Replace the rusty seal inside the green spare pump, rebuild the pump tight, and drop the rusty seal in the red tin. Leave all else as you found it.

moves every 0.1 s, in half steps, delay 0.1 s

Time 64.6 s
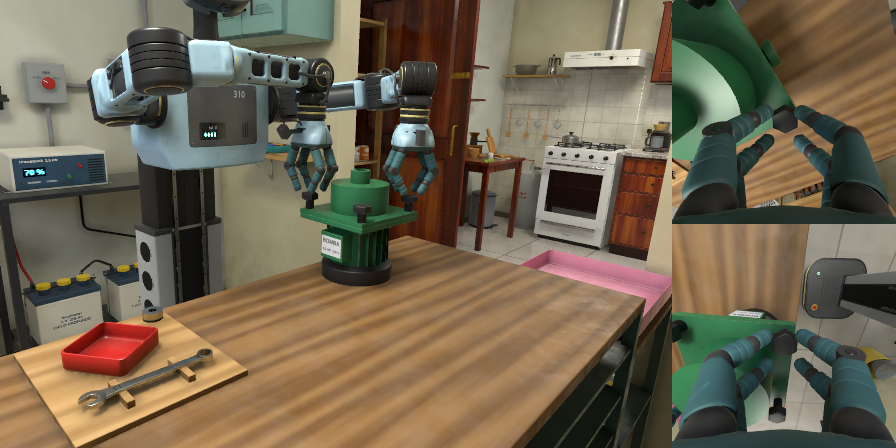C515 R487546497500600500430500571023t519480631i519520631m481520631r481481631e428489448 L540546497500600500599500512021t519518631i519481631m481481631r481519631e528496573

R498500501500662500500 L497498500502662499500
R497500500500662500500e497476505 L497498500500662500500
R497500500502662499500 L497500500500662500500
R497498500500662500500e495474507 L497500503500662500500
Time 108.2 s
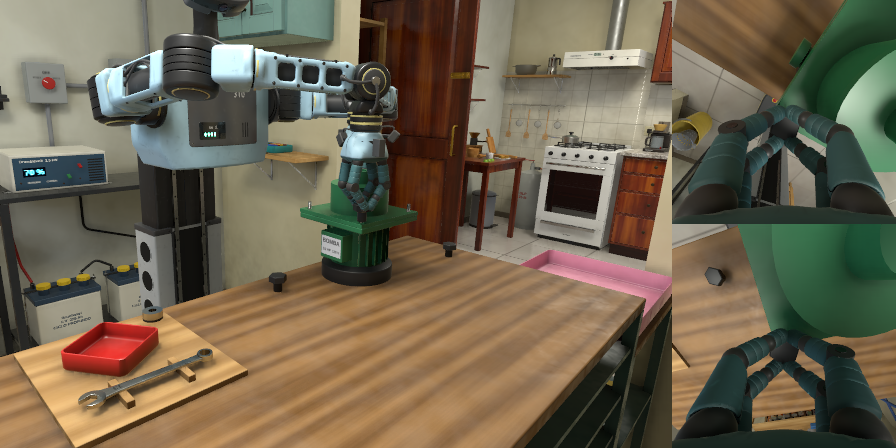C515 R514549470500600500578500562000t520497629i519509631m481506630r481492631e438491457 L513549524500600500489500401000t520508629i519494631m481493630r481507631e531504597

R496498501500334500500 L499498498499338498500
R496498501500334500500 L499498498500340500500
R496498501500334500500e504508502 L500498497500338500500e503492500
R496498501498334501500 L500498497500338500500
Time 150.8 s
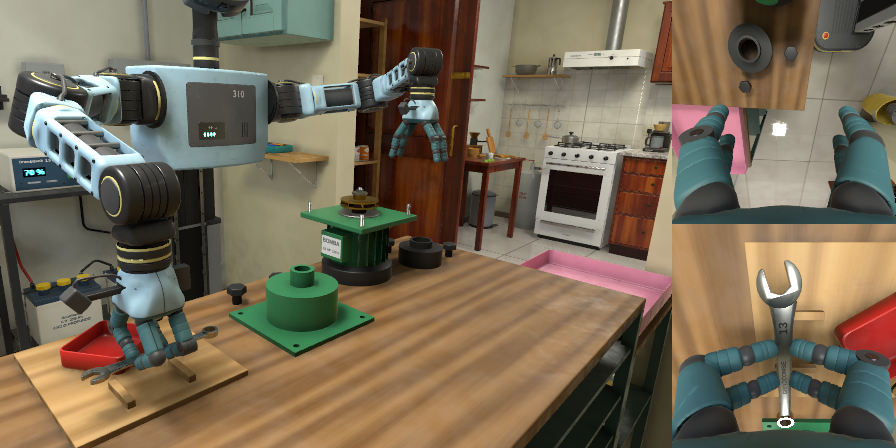C515 R445584380500600500428500569008t519488607i519512608m481512608r481489607e392508431 L552534550500600500425500566112t518565631i519434631m481434631r481566632e524498619

hold
hold
R507492523500492500500 Lt500489500i500512500m500512500r500488500
R516484547500482500500
R530472585500466500500 Lt500489499i500512499
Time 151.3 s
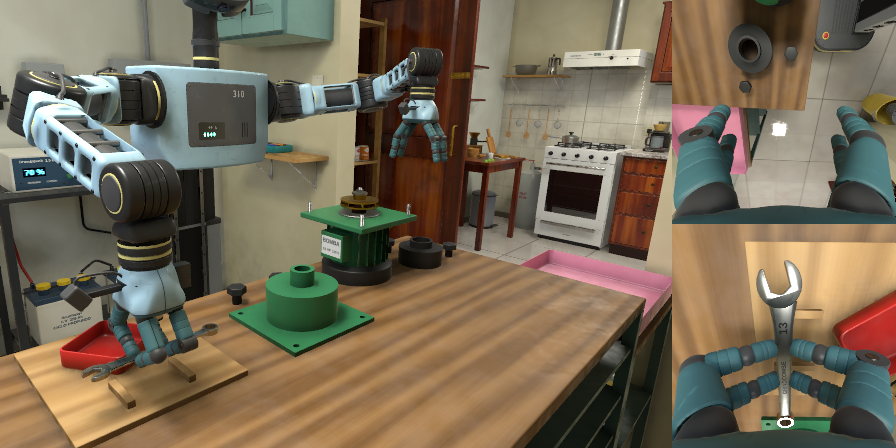C515 R446583381499600500426500568008t519488607i519512608m481512608r481489607e391508431 L552534550500600500425500566105t518560632i519439632m481439632r481561632e524498619

R539464617500454500500 Lt500490499i500511499m500510499r500491499
R548456643502444499500e469470500 Lt500489499i500512498m500510499r500490499
R552452658502438499500e484468500 Lt500488493i500513492m500511497r500490499
R555450663502434499500 Lt500486487i500515487m500512489r500489492
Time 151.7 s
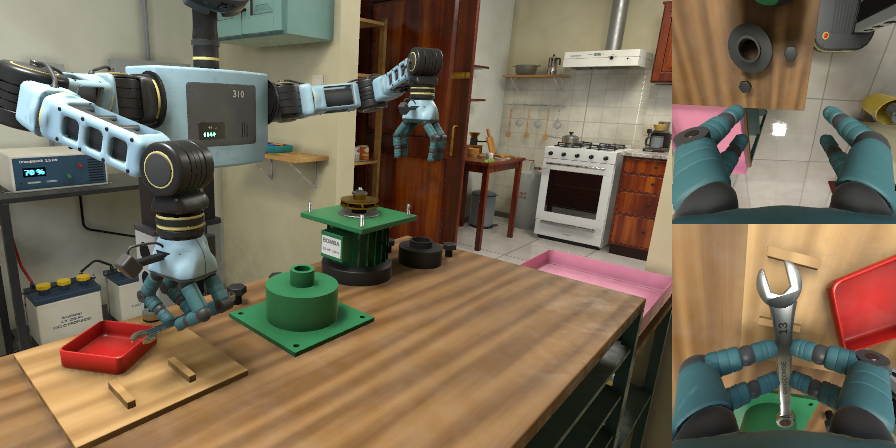C515 R452578398500600499412500548008t519488607i519512608m481512608r481489607e386504431 L552534550500600500425500566077t518546631i519453630m481452631r481549631e524498619

R556450665503434500500 Lt500484483i500516483m500516484r500487486
R556450665503434500500 Lt500487486i500513486m500515484r500484483
R556448665503434500500 Lt500491490i500510489m500512487r500487485
R556450665501432502500 Lt500492494i500509493m500509491r500490489
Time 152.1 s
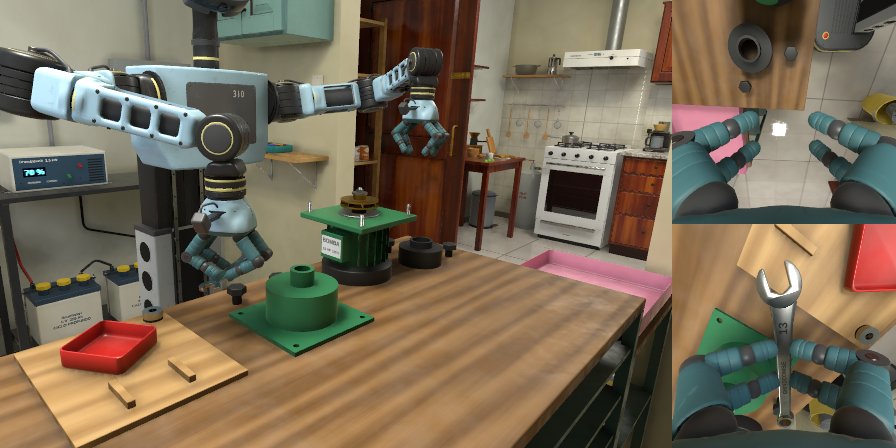C515 R461570423500600499401500515008t519488607i519512608m481512608r481489607e386500431 L552534550500600500425500566041t518528613i519471614m481469616r481533618e524498619

R557448666501432502500e567474508 Lt500491497i500508496m500508494r500492493
R557450666501432502500e580470514 Lt500492499i500509498m500509497r500492496
R557450666503434500500e591470520 Li500505500m500508499r500491499
R555450666503434500500e597470528 Li500504500r500494499
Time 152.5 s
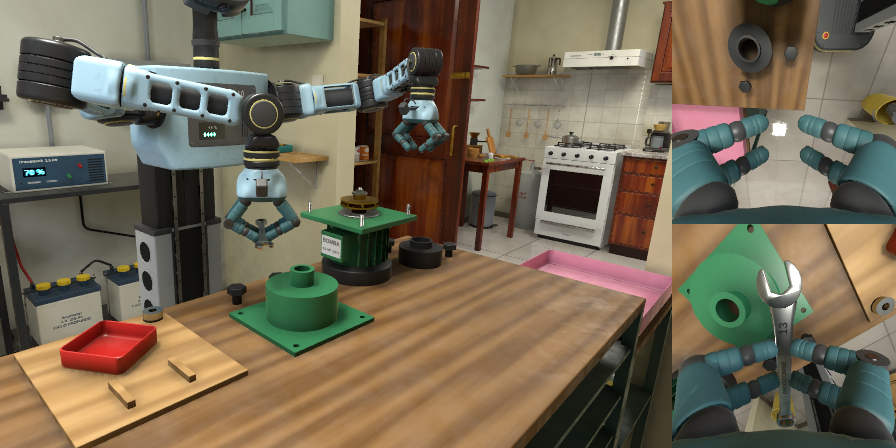C515 R471563448500600499402499479008t519488607i519512608m481512608r481489607e395496432 L552534550500600500425500566022t518519609i519480609m481479609r481523609e524498619

R555450666503434500500e605472537 Li500501500m500501500r500499500
R556450665502432499500e610476546 Lt500497499i500504498m500503498r500497498
R557450666502432499500e614476558 Lt500499500i500501500m500501500r500498500
R557450666502432499500e612476567 Lr500498500
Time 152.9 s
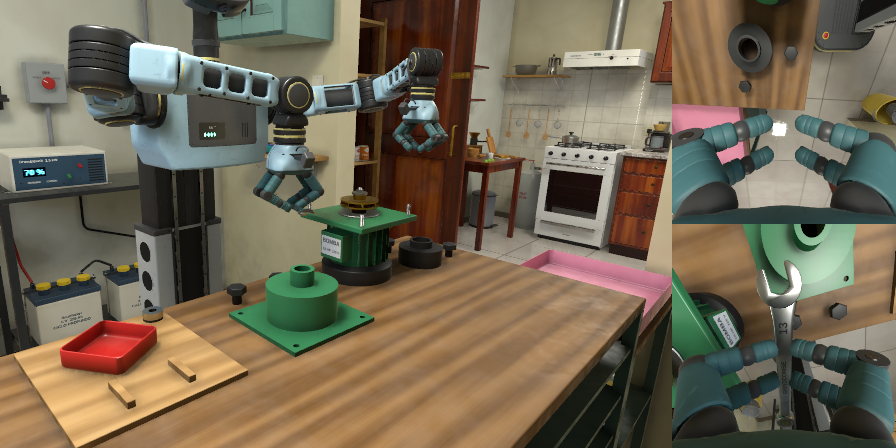C515 R480555473500600499416499446008t519488607i519512608m481512608r481489607e411491437 L552534550500600500425500566017t518516609i519483608m481483609r481518609e524498619

R556452665503434500500
R550464654503438500500 Lt500501500
R543480637503446500500
R529506596502462499500
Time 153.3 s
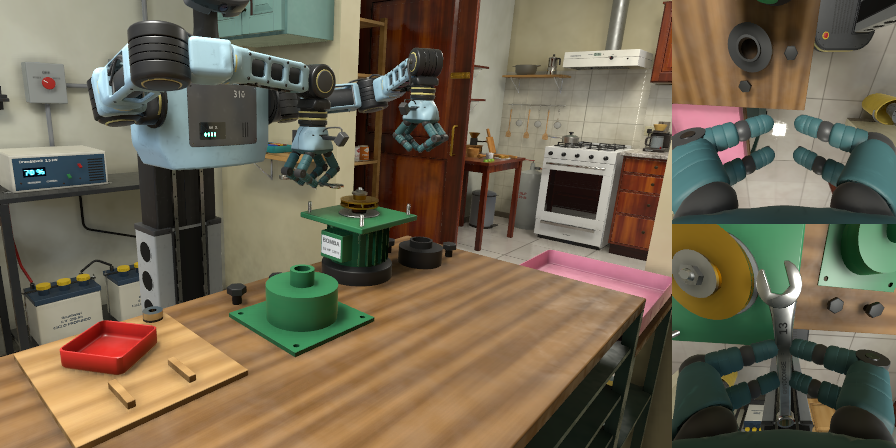C515 R489548498499600499439499421008t519488607i519512608m481512608r481489607e428488448 L552534550500600500425500566017t518517609i519483609m481483609r481517609e524498619

R515526555
R505528522
hold
hold
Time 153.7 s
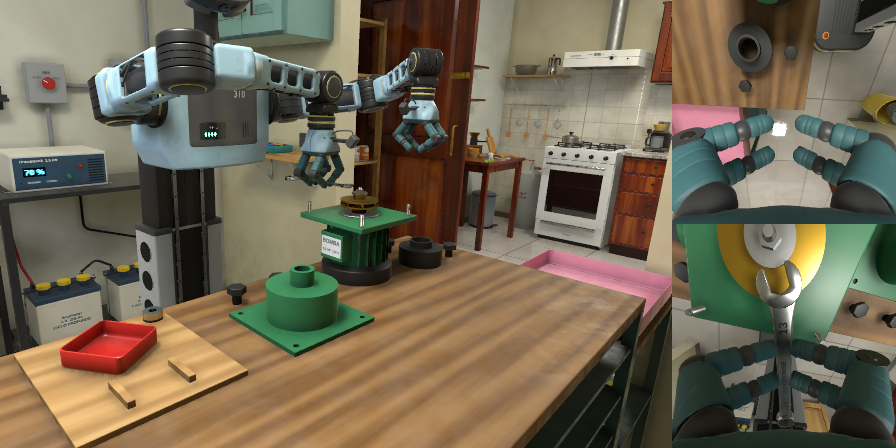C515 R492551507500600499449499414008t519488607i519512608m481512608r481489607e436489455 L552534550500600500425500566017t518517609i519483609m481483609r481517609e524498618

R496500501502500499500
hold
hold
hold
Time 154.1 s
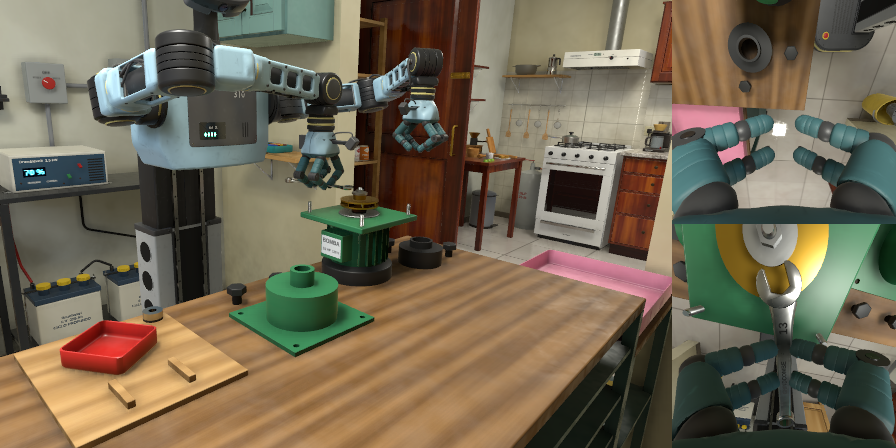C515 R492552508500600500450500414008t519488607i519512608m481512608r481489607e436489455 L552534550500600500425500566017t518517609i519483609m481483609r481517609e524498619

hold
Rt500509494i500483485m500484485r500515488
hold
R496500498 L494498502
hold
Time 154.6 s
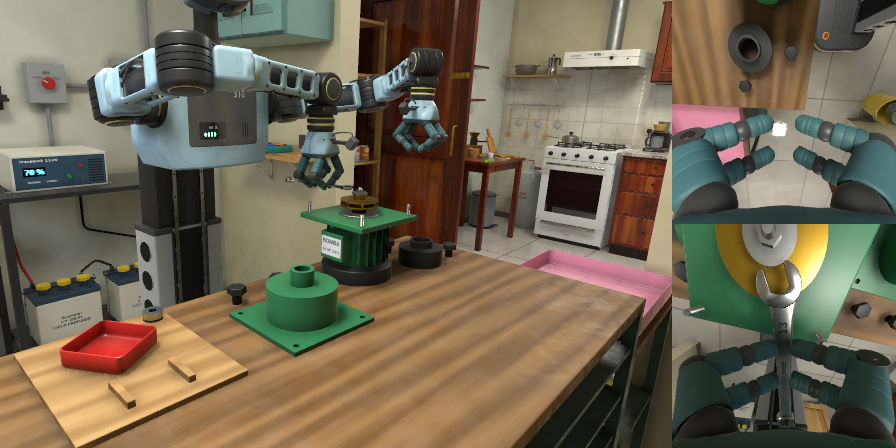C515 R492552507500600500450500414008t519488607i519512608m481512608r481489608e436490455 L552534550500600500425500566017t518517609i519483609m481483609r481517609e524498618

hold
hold
hold
R503500497500502500500
R508502494
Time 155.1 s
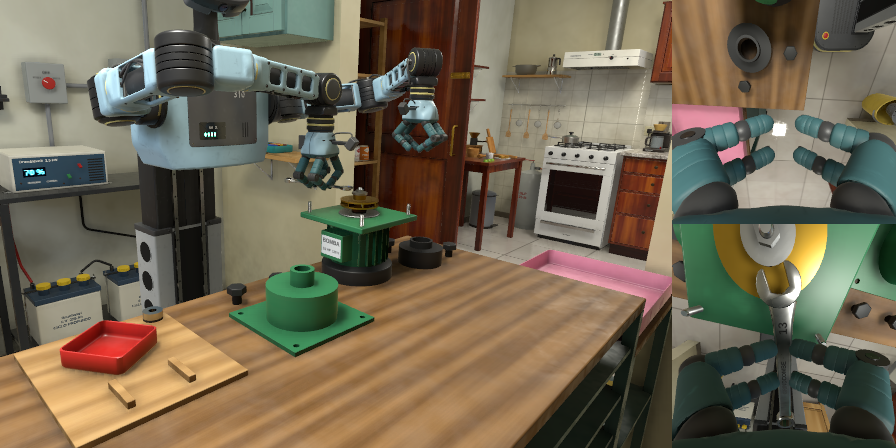C515 R492552507500600500450500414008t519488607i519512608m481512608r481489608e436490455 L552534550500600500425500566017t518517609i519483609m481483609r481517609e524498619

R512504495
R512502495 L497498500
R510500497
R507498496
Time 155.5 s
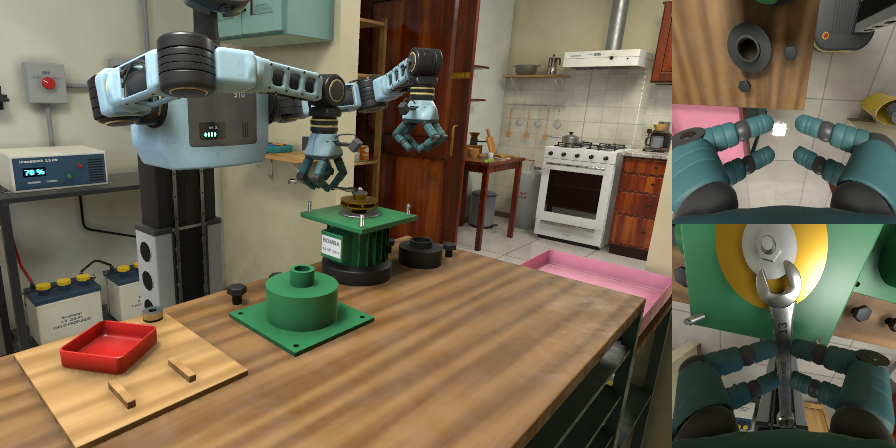C515 R494553506500600500449500414008t519488607i519512608m481512608r481489608e436490456 L552534550500600500425500566017t518517609i519483609m481483609r481517609e524498619

R505498496
hold
R499498496
R499500496
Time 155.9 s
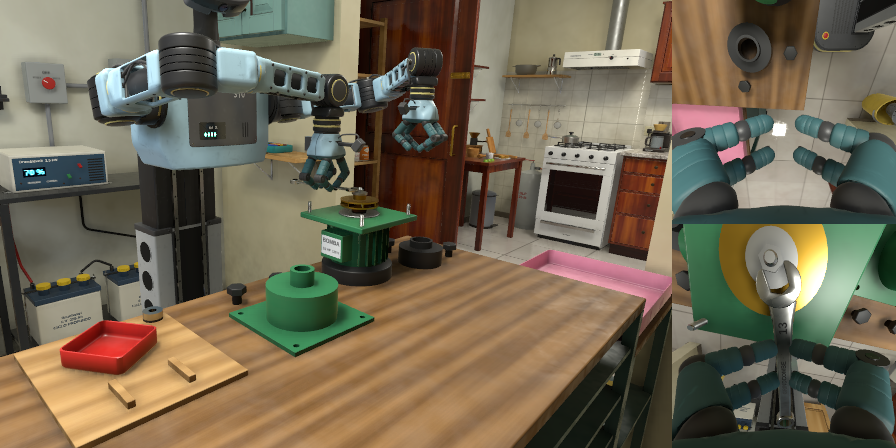C515 R495553506500600500449500414008t519488607i519512608m481512608r481489608e437490456 L552534550500600500425500566017t518517609i519483609m481483609r481517609e524498619

hold
R498500494
R497498497
R499498498
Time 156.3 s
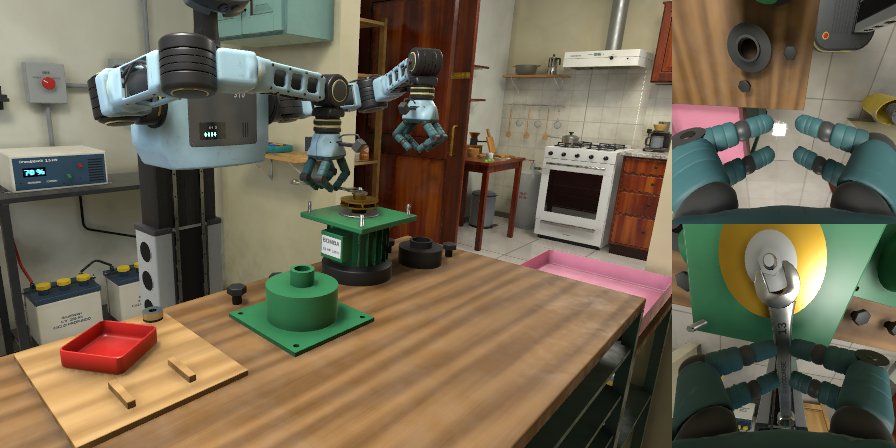C515 R495553505500600500449500414008t519487608i519511608m481512608r481489608e437490456 L552534550500600500425500566017t518517609i519483609m481483609r481517609e524498619

hold
R501498502
hold
R498498501
hold
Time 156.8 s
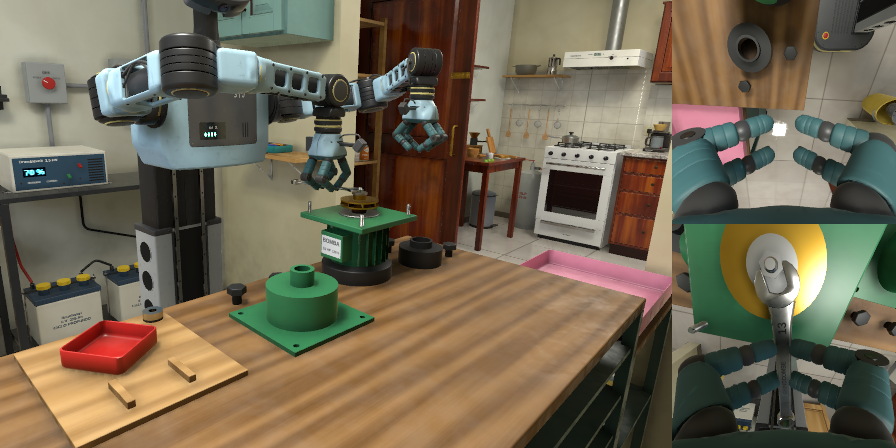C515 R496553505500600500449500414008t519487608i519511608m481512608r481489608e437491456 L552534550500600500425500566017t518517609i519483609m481483609r481517609e524498619

hold
R499498498
R502498496
R505500496
R506500495
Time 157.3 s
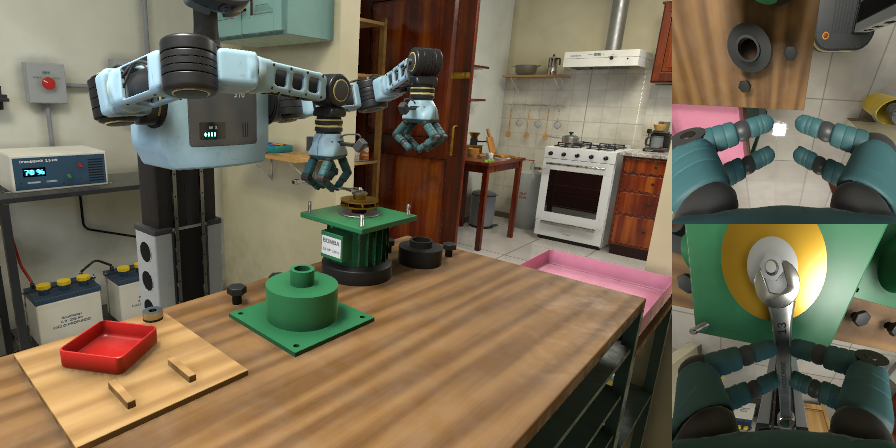C515 R496553505500600500449500414008t519487608i519511608m481512608r481489608e437491456 L552534550500600500425500566017t518517609i519483609m481483609r481517609e524498619

R507500496
R505498496500498500500
R498498488500484500500
R492498478500466500500
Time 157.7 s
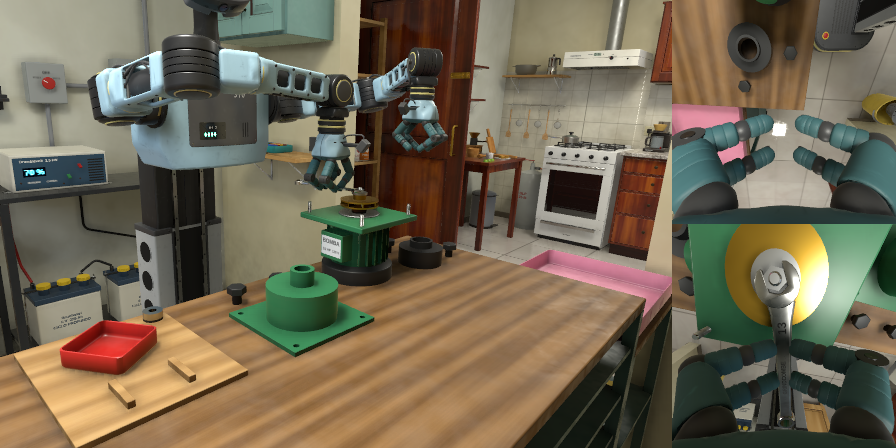C515 R498553505500600500450500414008t519487608i519511608m481512608r481489608e438491457 L552534550500600500425500566017t518517609i519483609m481483609r481517609e524498619

R489498465500444500500
R488498455500426500500
R492498447502416499500
R497498444502410499500
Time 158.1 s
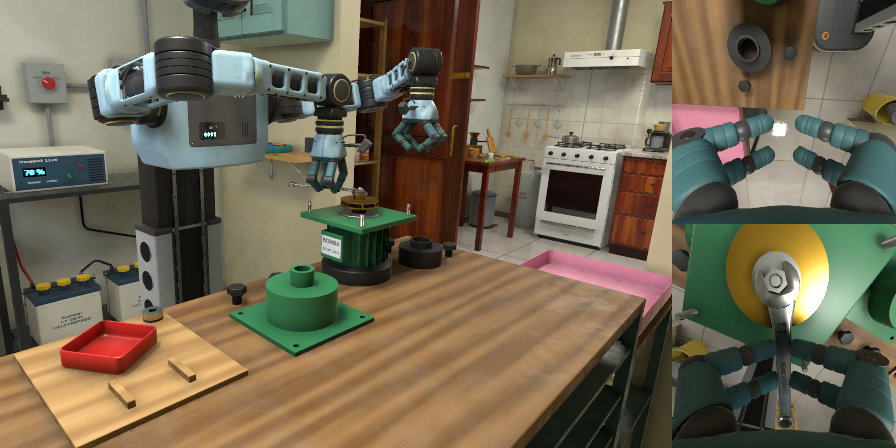C515 R496553500500600500477500403008t519487608i519511608m481511608r481489608e436492454 L552534550500600500425500566017t518517609i519483609m481483609r481517609e524498619

R505498444500408500500
R510498444499408498500
R517498446499408498500
R521498451499412498500
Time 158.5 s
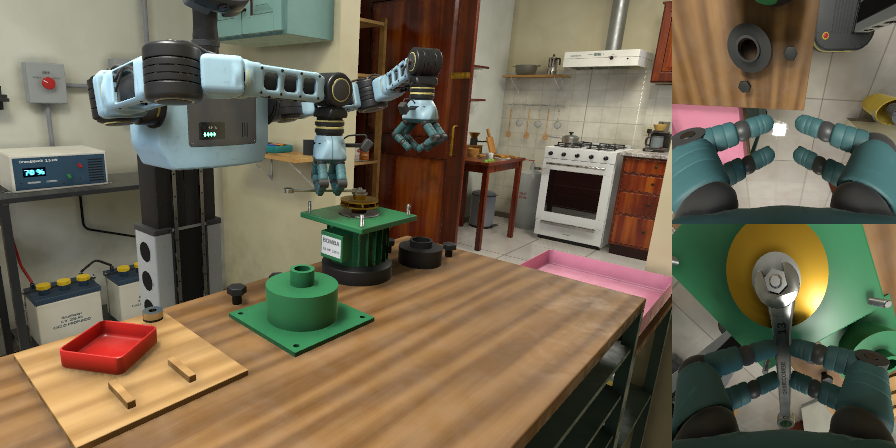C515 R497553491500600500526500403008t519487608i519511608m481511608r481489608e433494450 L552534550500600500425500566017t518517609i519483609m481483609r481517609e524498619

R517498465500434500500
hold
hold
hold
